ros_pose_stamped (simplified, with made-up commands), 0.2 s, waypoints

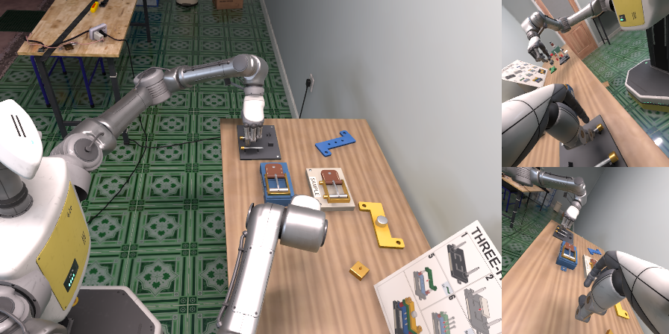R 652 35 136, 5 16 -98, 29 94 17, 8, tips 17 33 123, 18 68 124, 7 47 80, -11 43 71. L 557 457 58, 0 -3 -100, -5 100 -3, 5, tips 16 -35 134, 17 -66 136, 7 -47 80, -11 -43 71. Base. Camera 473 -526 870, 8 72 -69, 100 -4 7
right_pose: {position: {x: 0.6521, y: 0.0353, z: 0.1360}, orientation: {x: 0.148, y: 0.985, z: 0.086, w: 0.014}}
right_gripper: {position: 0.0079}
right_thumb: {thumb_x: 0.0168, thumb_y: 0.0333, thumb_z: 0.1227}
right_index: {index_x: 0.0183, index_y: 0.0677, index_z: 0.1237}
right_middle: {middle_x: 0.0070, middle_y: 0.0471, middle_z: 0.0801}
right_ring: {ring_x: -0.0106, ring_y: 0.0433, ring_z: 0.0710}
left_pose: {position: {x: 0.5565, y: 0.4575, z: 0.0578}, orientation: {x: 0.023, y: -1.000, z: 0.016, w: 0.001}}
left_gripper: {position: 0.0047}
left_thumb: {thumb_x: 0.0161, thumb_y: -0.0354, thumb_z: 0.1340}
left_index: {index_x: 0.0166, index_y: -0.0661, index_z: 0.1356}
left_middle: {middle_x: 0.0070, middle_y: -0.0467, middle_z: 0.0803}
left_ring: {ring_x: -0.0108, ring_y: -0.0433, ring_z: 0.0712}
base: {forward: 0.0000, left: 0.0000, turn_left: 0.000}

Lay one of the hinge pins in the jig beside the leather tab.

right_pose: {position: {x: 0.6520, y: 0.0355, z: 0.1361}, orientation: {x: 0.148, y: 0.985, z: 0.086, w: 0.014}}
right_gripper: {position: 0.0082}
right_thumb: {thumb_x: 0.0168, thumb_y: 0.0339, thumb_z: 0.1227}
right_index: {index_x: 0.0184, index_y: 0.0672, index_z: 0.1233}
right_middle: {middle_x: 0.0070, middle_y: 0.0472, middle_z: 0.0803}
right_ring: {ring_x: -0.0106, ring_y: 0.0439, ring_z: 0.0703}
left_pose: {position: {x: 0.5542, y: 0.4576, z: 0.0555}, orientation: {x: 0.023, y: -1.000, z: 0.016, w: 0.001}}
left_gripper: {position: 0.0082}
left_thumb: {thumb_x: 0.0156, thumb_y: -0.0324, thumb_z: 0.1340}
left_index: {index_x: 0.0161, index_y: -0.0691, index_z: 0.1356}
left_middle: {middle_x: 0.0069, middle_y: -0.0465, middle_z: 0.0796}
left_ring: {ring_x: -0.0108, ring_y: -0.0433, ring_z: 0.0705}
base: {forward: 0.0000, left: -0.0001, turn_left: 0.000}
